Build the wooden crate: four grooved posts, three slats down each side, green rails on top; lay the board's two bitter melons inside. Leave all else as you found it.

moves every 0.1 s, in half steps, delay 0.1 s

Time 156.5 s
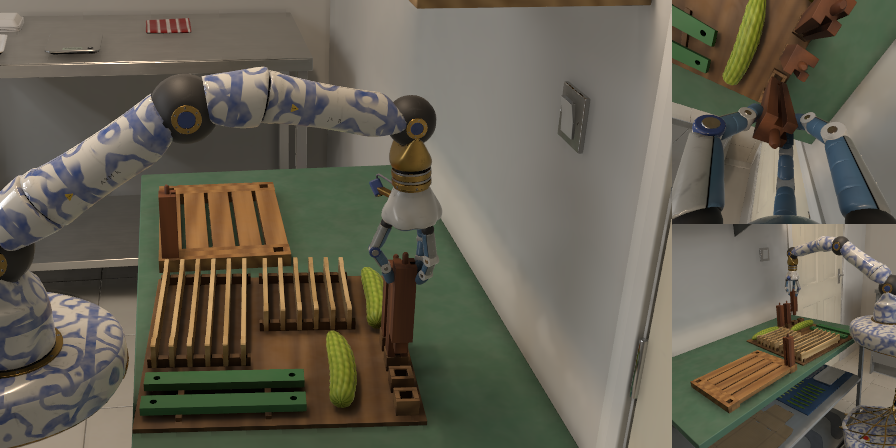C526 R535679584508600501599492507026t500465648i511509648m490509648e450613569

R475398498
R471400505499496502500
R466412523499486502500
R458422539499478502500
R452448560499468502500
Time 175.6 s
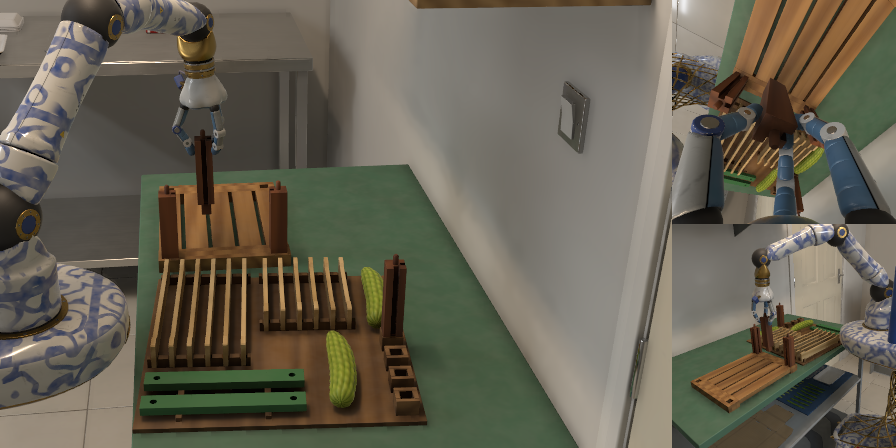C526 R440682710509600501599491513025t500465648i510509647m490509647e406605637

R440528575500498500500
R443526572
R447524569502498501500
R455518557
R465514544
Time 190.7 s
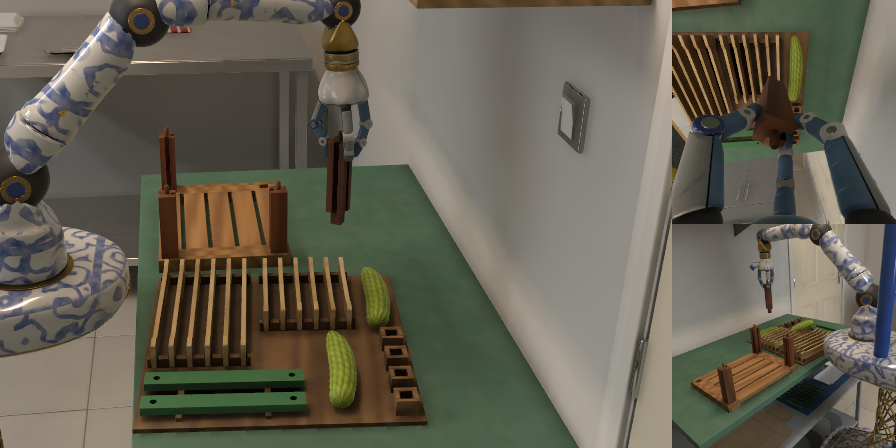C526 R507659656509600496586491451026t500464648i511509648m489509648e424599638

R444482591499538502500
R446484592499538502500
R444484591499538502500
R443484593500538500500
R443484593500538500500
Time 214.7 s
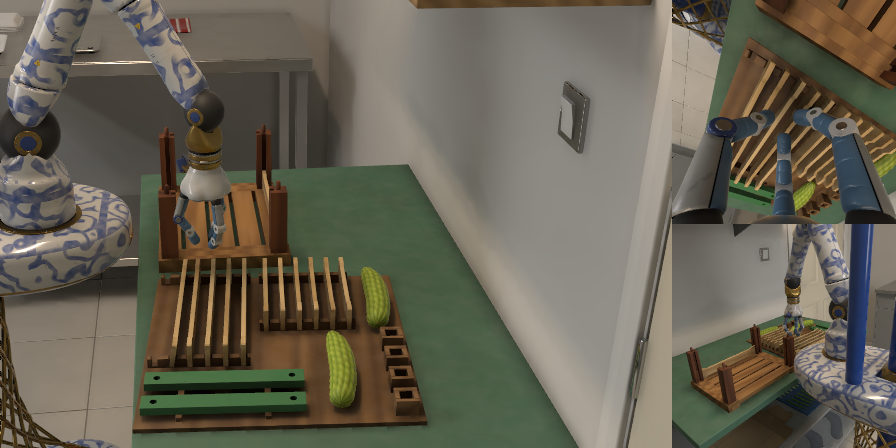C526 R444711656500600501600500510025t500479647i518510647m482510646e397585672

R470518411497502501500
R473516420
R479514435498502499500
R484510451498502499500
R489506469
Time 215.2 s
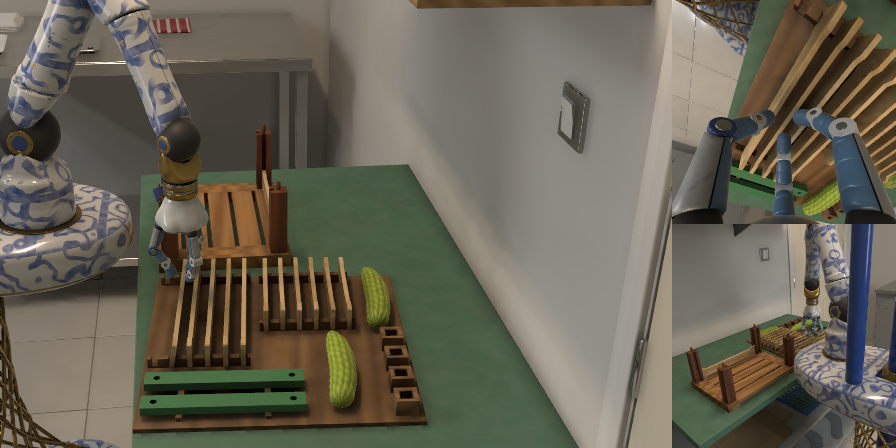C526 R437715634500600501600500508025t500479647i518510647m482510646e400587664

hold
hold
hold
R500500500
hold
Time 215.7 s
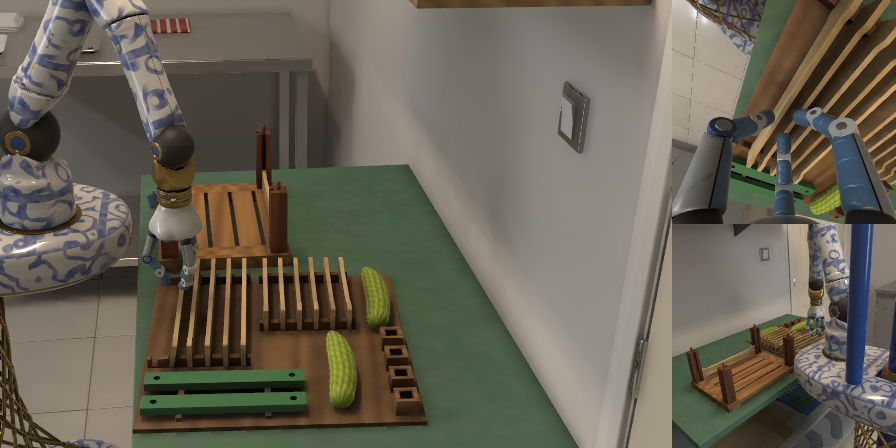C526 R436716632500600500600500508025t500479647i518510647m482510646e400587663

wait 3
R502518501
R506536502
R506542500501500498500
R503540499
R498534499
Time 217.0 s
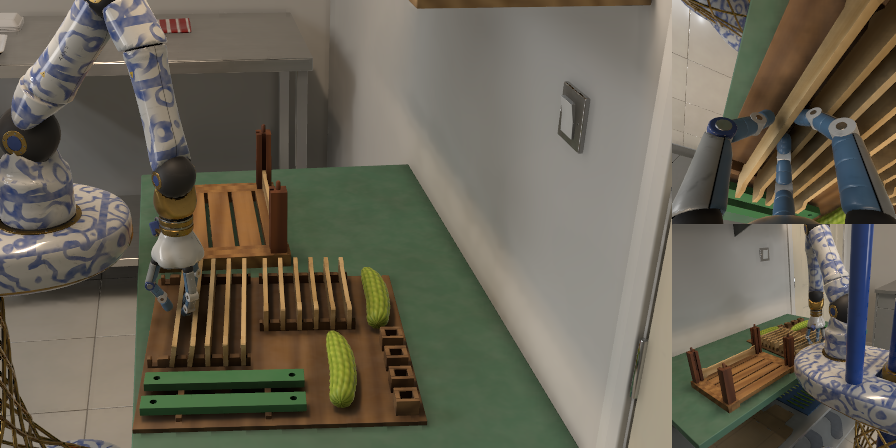C526 R436729632501600500600499508025t500479647i518510647m482510646e411594657

hold
hold
hold
Rt500505500i495497500m504498500
Rt500511500i491495500m509495500
Rt500506498i492496497m507496497
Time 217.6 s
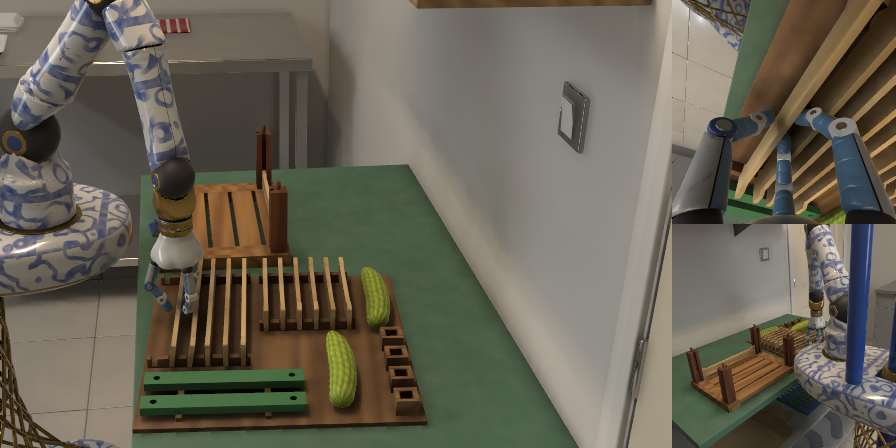C526 R436730632501600500600499508021t500482647i516509647m484509647e410594657

Rt500501500i498499500m501499500
Rt500500499m503498500
Rt500509497i493495497m507495497
Rt500518491i480488486m520488487
Rt500525485i471483476m527483477
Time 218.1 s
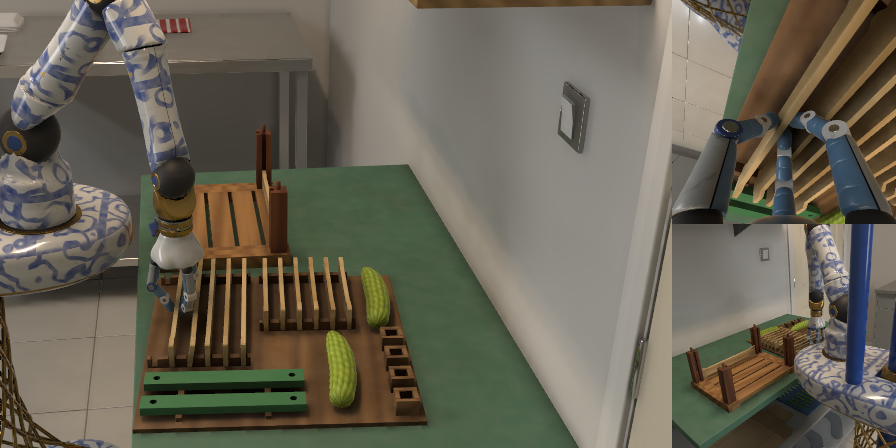C526 R436730632501600500600499508007t500487646i509507646m492507645e410594657

R500498500i478484481m521484481
R500494500t500524485i477484481m522485481
R500482500
R500466500
R503448505
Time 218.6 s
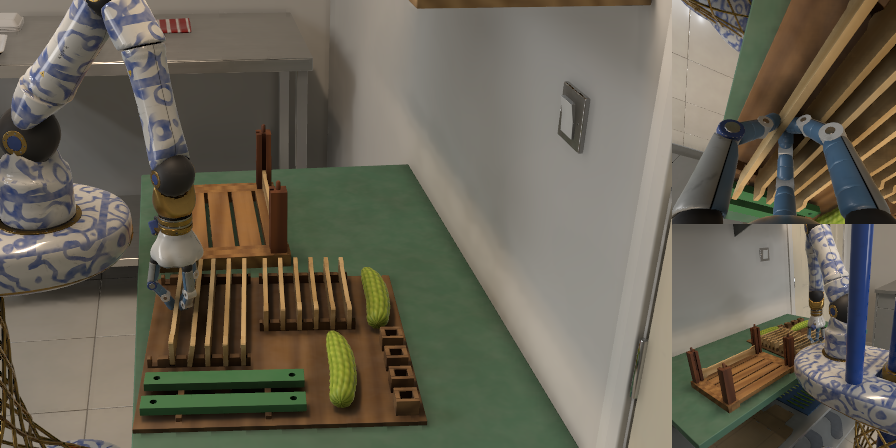C526 R436727632501600500600499507002t500488646i505506643m495506643e408592659

R507436513i478484480
R510436528
R515446545
R520458561
R526468576499498502500
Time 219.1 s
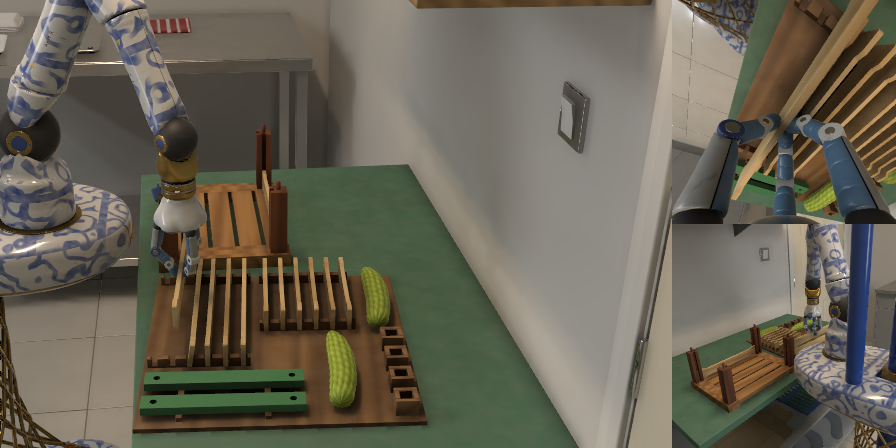C526 R439712639501600500600499507002t500488646i505506643m495506643e395585668

R530472585
R531470594500498500500
R532468596
R532470598502496501500
R534470599
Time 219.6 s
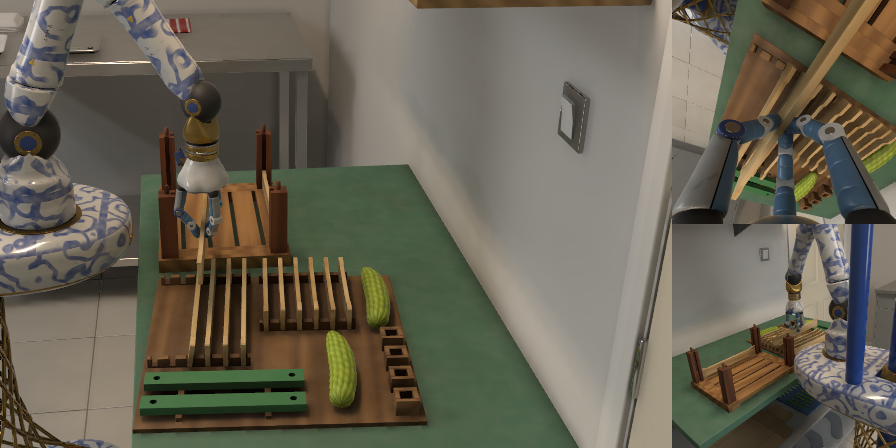C526 R447703664501600499600499509002t500488646i505506643m495506643e390583675

R535468601
R534468599502498501500
R533470601
R533470601500496500500
R535470601
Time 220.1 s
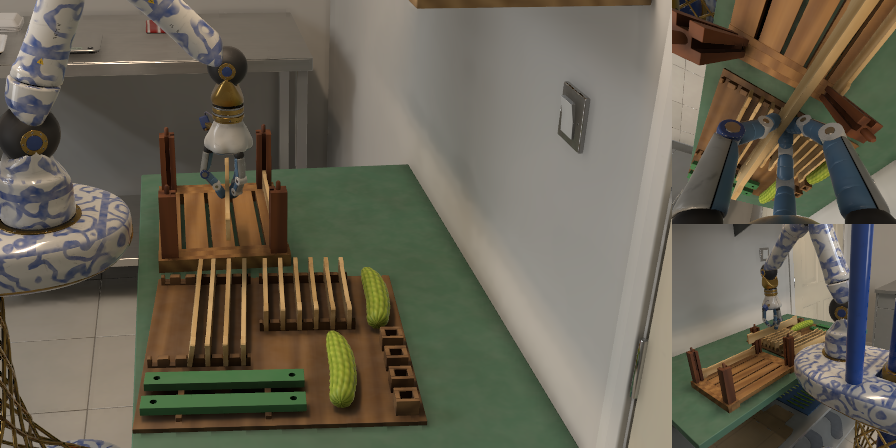C526 R456695691500600500599500511002t500488646i505506643m495506643e392585683

R534470599503498499500
R534470599503498499500e516516541
R534468599
R534470599502498501500
R532472592502496501500
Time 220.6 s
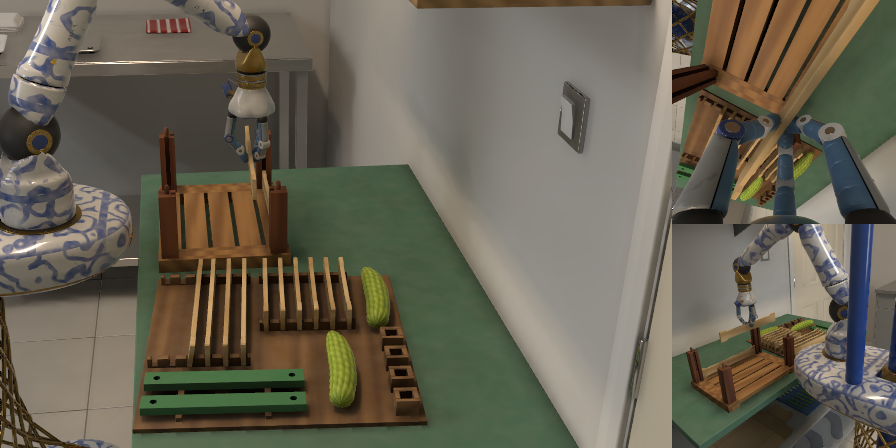C526 R465686717500600500599500513002t500488646i505506643m495506643e398590694

R527476580
R521482567
R517490552
R513502538501498498500
R509518524
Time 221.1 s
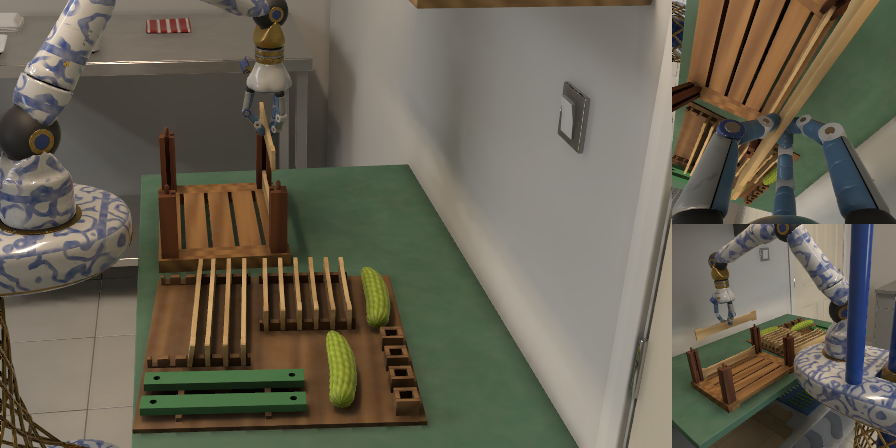C526 R471682735500600500599500515002t500488646i505506643m495506643e403595701

R505522512
hold
R500502500
hold
hold
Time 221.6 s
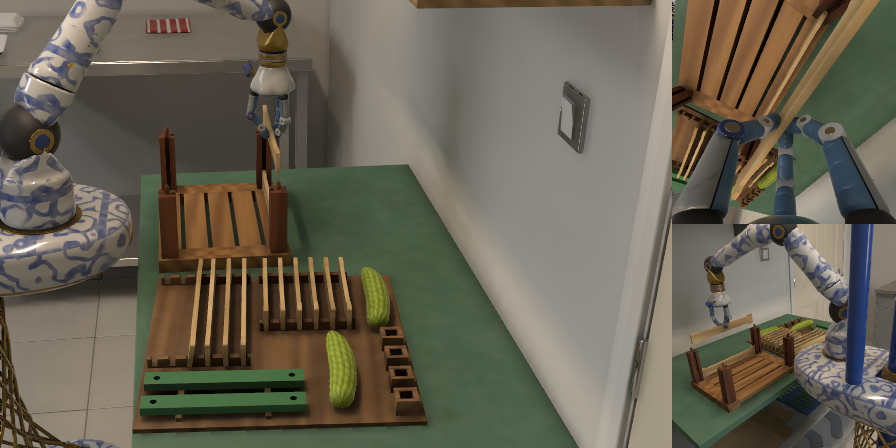C526 R473685738500600500599500516002t500488646i505506643m495506643e404597703

hold
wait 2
R498510499501500503500
R497522497
R499526497
R498524499499500502500
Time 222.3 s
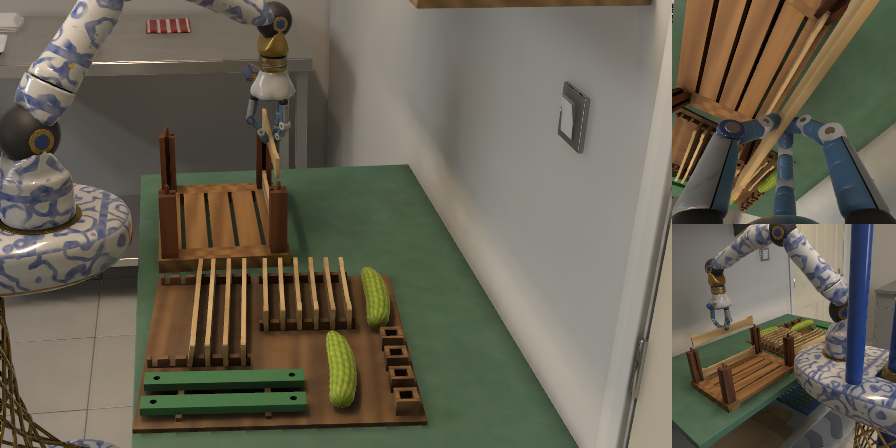C526 R472689738499600501599501516002t500488646i505506643m495506643e406598703

R500518500
R500514500
R500512500
R498512499
R500516500
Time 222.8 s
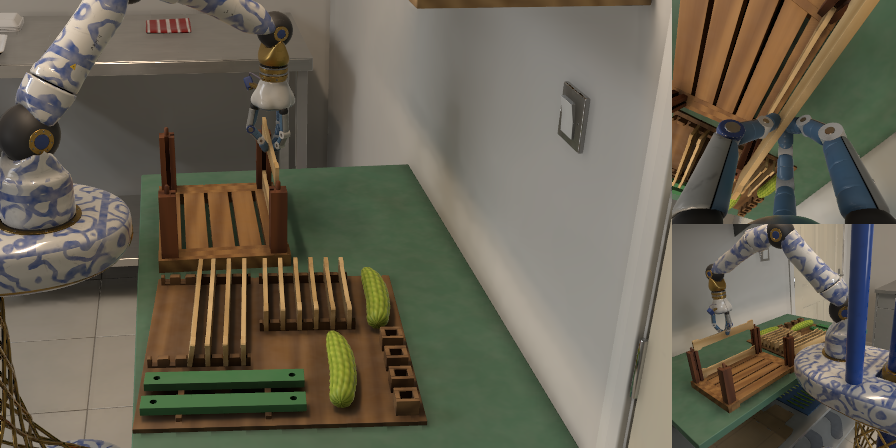C526 R472693738498600500599502516002t500488646i505506643m495506643e407599704

R500516500
R500510500
hold
hold
R500520500
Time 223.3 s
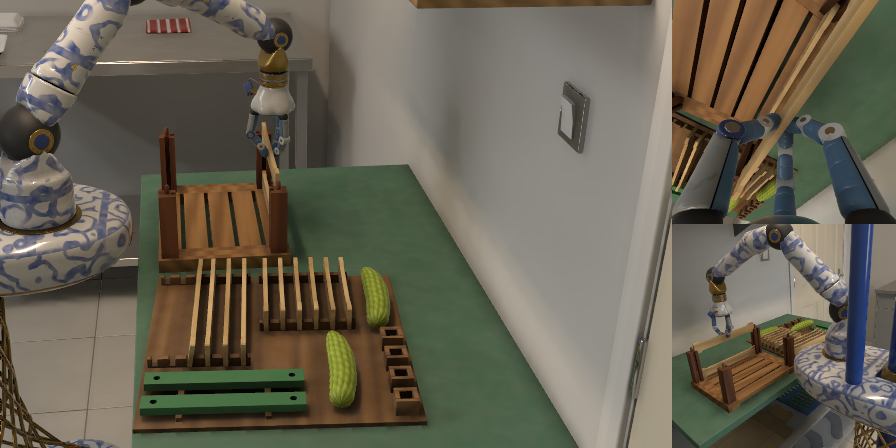C526 R472695738498600500599502516002t500488646i505506643m495506643e408600705

R500544500
R500562500
R500566500
R500558500
R500542500
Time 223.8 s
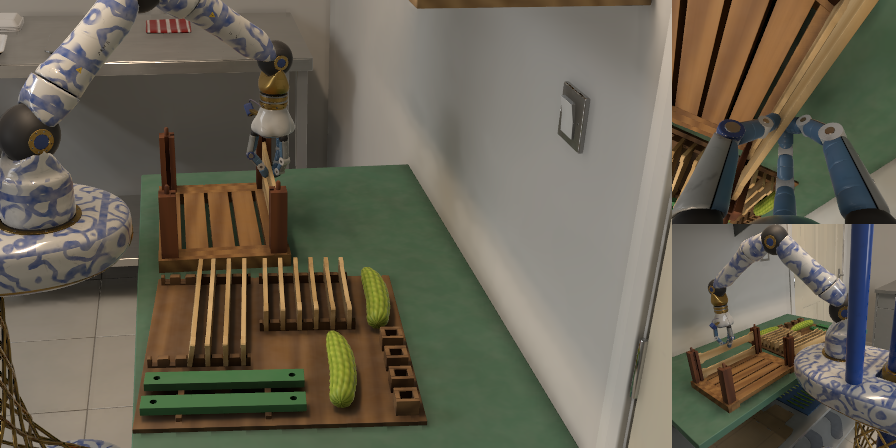C526 R472709738498600500599502516002t500488646i505506643m495506643e411604707

R499528497
R499520497
R500510500
hold
hold
Rt500512494i488491492m512492492
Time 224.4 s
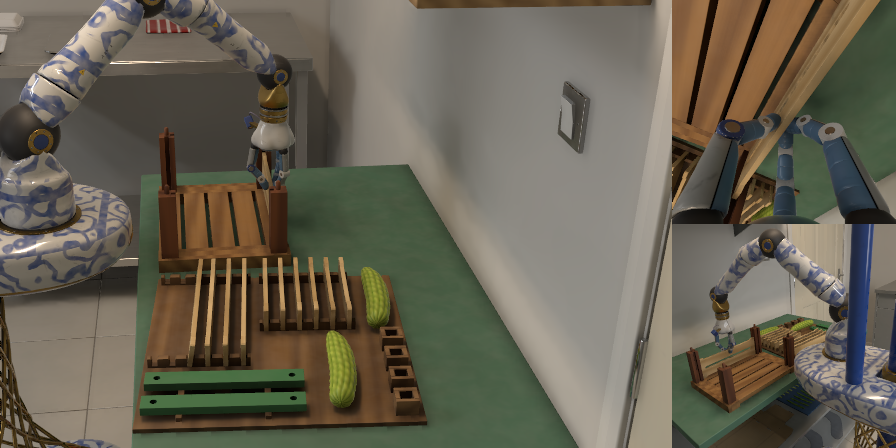C526 R472715738498600500599502516002t500488646i505506643m495506643e413606709

Rt500500501i499500500m501500500
Rt500499500i501500500m499500500
Rt500499500i501501500m499501500
Rt500499499i501500499m499500499
Rt500498499i502501499m498501499
Rt500494500i507503501m494502501
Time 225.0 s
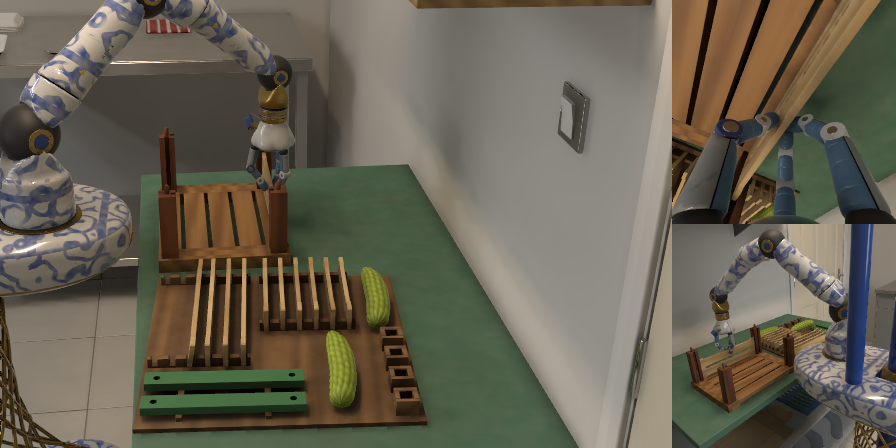C526 R472715738498600500599502516008t500485646i507507644m492507644e414607709

Rt500494500i511503502m491503502
Rt500496501
Rt500499500i505501502m495502502
R500488500m497501501
R500468500i501500501
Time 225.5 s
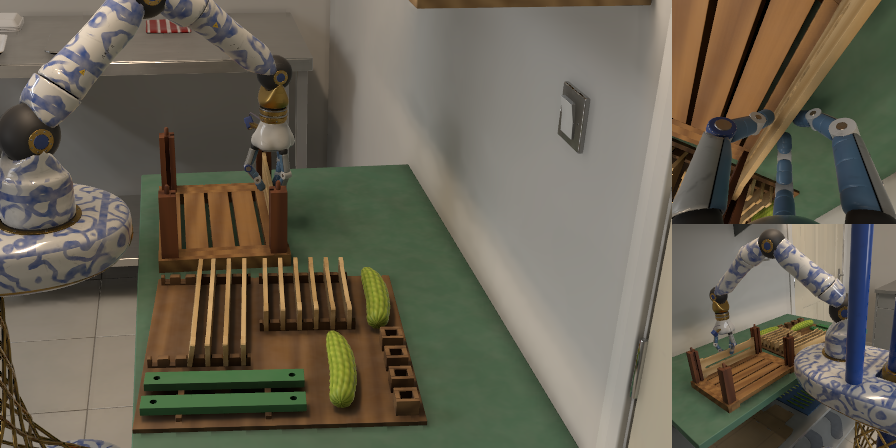C526 R472715738498600500599502516025t500479647i518510646m483510646e413606709

R499448497
R498432493
R496428480
R491432462500502500500
R485448443
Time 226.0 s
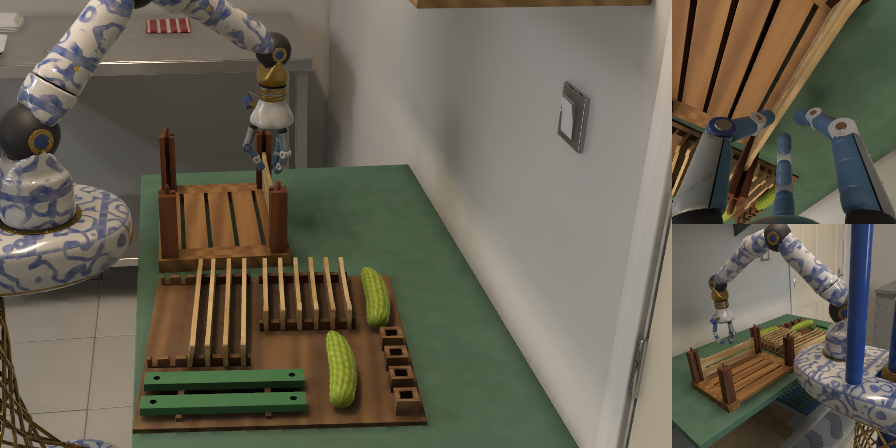C526 R471699735499600501599501516025t500479646i518510647m482511646e407598703

R481472429
R478494417500502500500
R476508411
R474514404497502501500
R473516399497502501500
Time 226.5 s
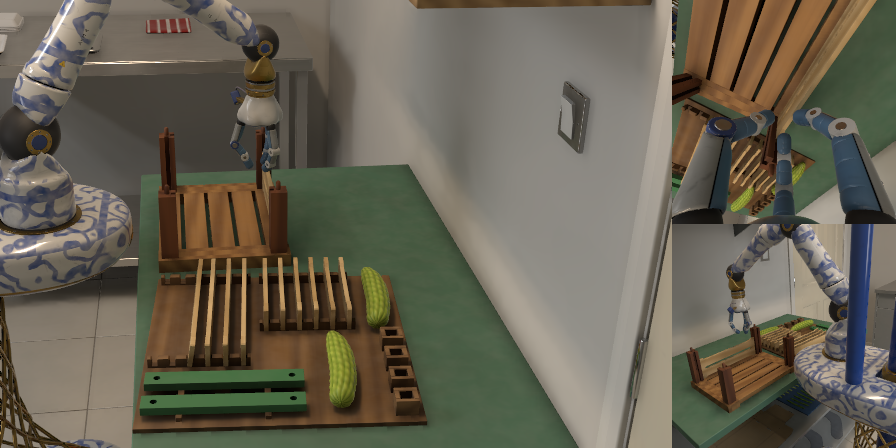C526 R466695714500600501599500514025t500479646i518510647m482511646e400590691

R473518399499504502500
R471518399
R470518396498502499500
R471518399498502499500
R473518399
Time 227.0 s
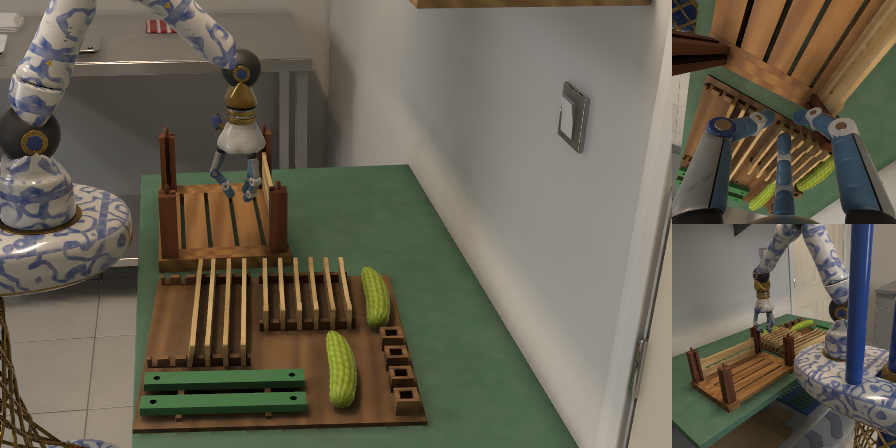C526 R458700687500600501599500512025t500479646i518510647m482511646e396586681

R474520397500504500500
R472518397
R472518397498502499500e503500478
R473518399497502501500
R471520399497504501500
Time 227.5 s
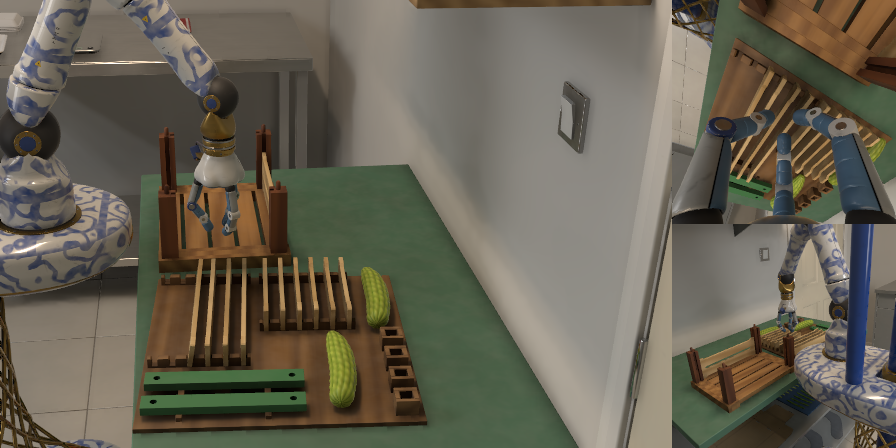C526 R450706659500600501600500510025t500479646i518510647m482511646e396586673

R474518404
R476516417498502499500
R480516431
R485516447
R491522462500502500500
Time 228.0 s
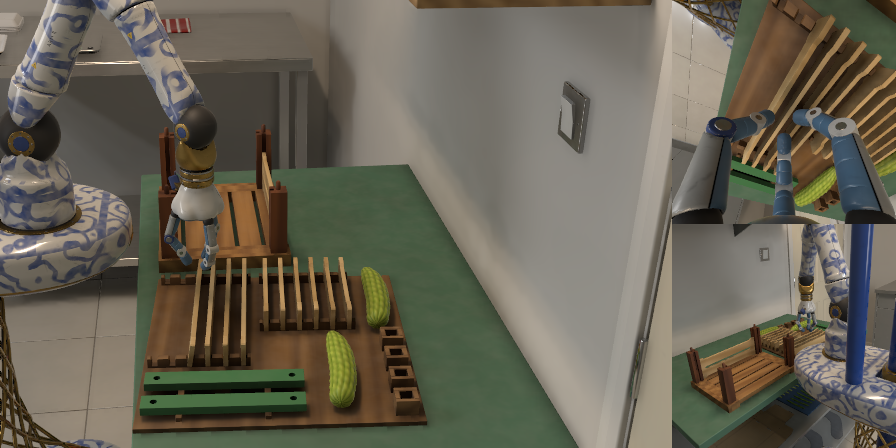C526 R444710637500600500600500508025t500479646i518510647m482511646e400587666

R495530477
R497526489
R497514497
hold
hold
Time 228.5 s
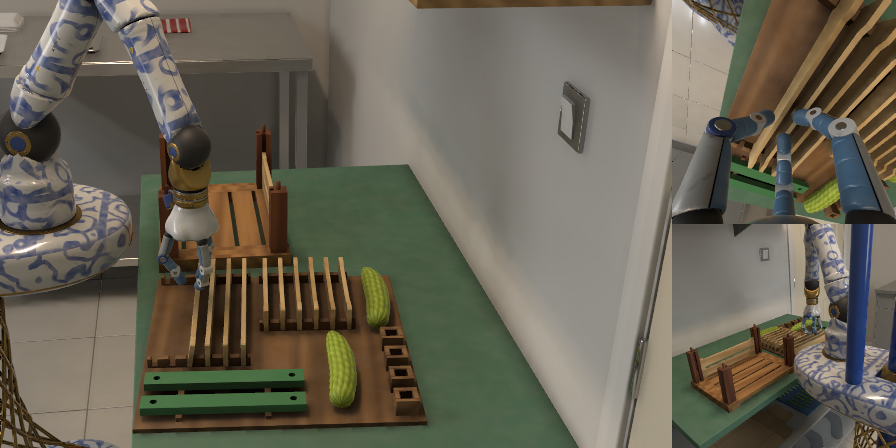C526 R443716632500600500600500507025t500479646i518510647m482511646e404589663

hold
hold
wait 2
R506518500
R508534501498500499500
R508542501
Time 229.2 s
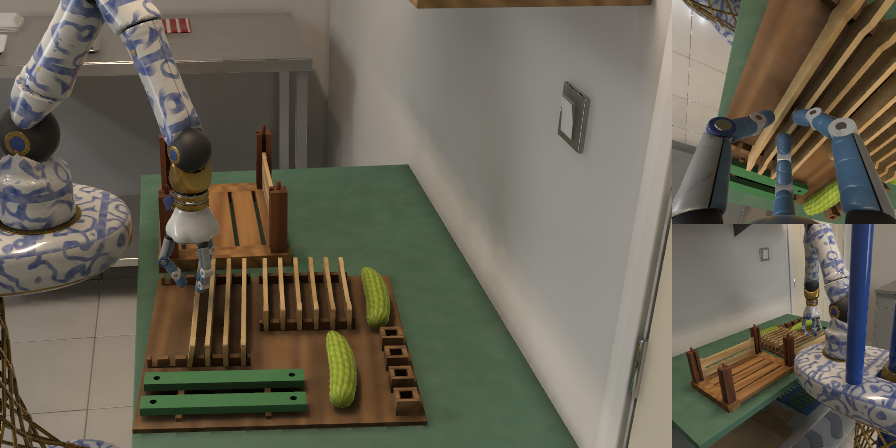C526 R444720632500600500600500507025t500479646i518510647m482511646e407591662

R504538501
R502534501501498498500
R500530500
R496522499
R494516500
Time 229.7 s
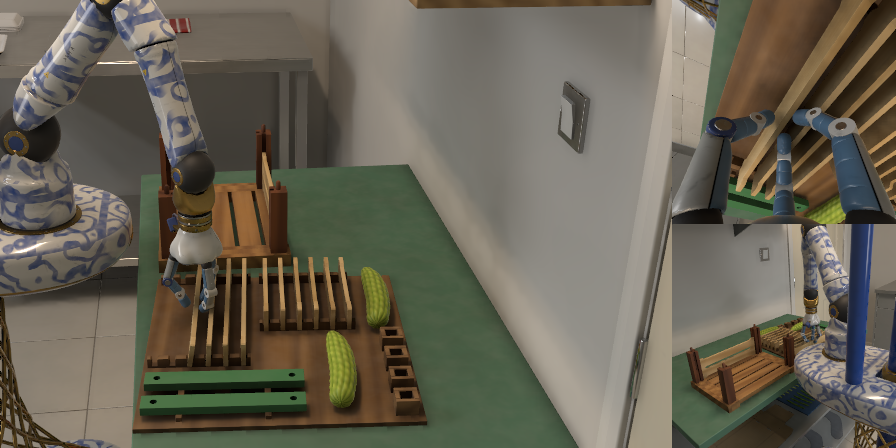C526 R444728632501600500600499508025t500479646i518510647m482511646e413596659

hold
R500502500
hold
hold
Rm500500501
